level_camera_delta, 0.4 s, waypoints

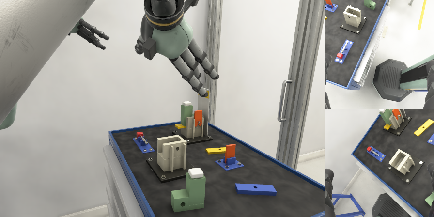R 11 43 505, 5 58 82, 84 42 -35, 126, tips 0 -76 145, 23 101 131, 0 74 147, -23 101 131. L -291 -3 823, 44 65 -62, -78 -7 -62, 126, tips 0 76 145, 23 -101 130, 0 -74 147, -23 -101 130. Base. Camera 370, 0 27 96, 100 0 0

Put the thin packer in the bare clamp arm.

R510530504508506503482t500513500i500502498m500487500r500502498 L504524510484492500482t500487500i500499499m500513500r500499499 B500500500
